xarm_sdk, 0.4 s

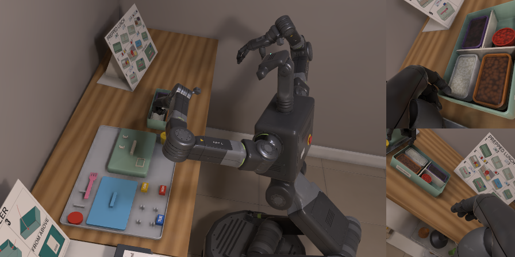R 311 -274 282, 0 -1 -100, 94 34 0, 96, tips 15 -12 123, 21 106 124, 4 106 125, -13 107 122, -28 104 102. L 544 85 93, 0 0 -100, -89 45 0, 43, tips 15 -7 125, 15 -87 125, 6 -43 74, -10 -40 66, -21 -39 59. Base. Camera -129 1528 1321, 27 -73 -62, -89 -44 12
right.set_servo_cartesian([310.8, -274.1, 282.0, -179.9, 0.3, 109.8])
right.set_gripper_position(850)
right.move_thumb(15.0, -12.1, 123.1)
right.move_index(21.1, 105.7, 124.2)
right.move_middle(4.0, 106.3, 125.3)
right.move_ring(-12.5, 106.7, 121.6)
right.move_little(-28.1, 104.4, 102.2)
left.set_servo_cartesian([544.2, 84.8, 92.6, -179.8, 0.0, -116.8])
left.set_gripper_position(384)
left.move_thumb(15.5, -6.6, 124.7)
left.move_index(15.5, -86.7, 125.3)
left.move_middle(6.2, -43.3, 74.2)
left.move_ring(-9.8, -39.9, 65.9)
left.move_little(-21.4, -38.9, 59.5)
base.move(0.0, 0.0, 0.0)

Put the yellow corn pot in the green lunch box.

right.set_servo_cartesian([310.6, -273.6, 282.4, -179.9, 0.3, 109.8])
right.move_thumb(14.9, -12.0, 123.1)
left.set_servo_cartesian([506.1, 133.5, 78.3, -180.1, -0.1, -113.7])
left.set_gripper_position(385)
left.move_thumb(15.4, -6.5, 124.7)
left.move_index(15.5, -86.9, 125.3)
left.move_middle(6.2, -43.5, 73.7)
left.move_ring(-9.8, -39.8, 65.6)
left.move_little(-21.2, -38.8, 59.6)
base.move(0.0, -0.2, 0.0)
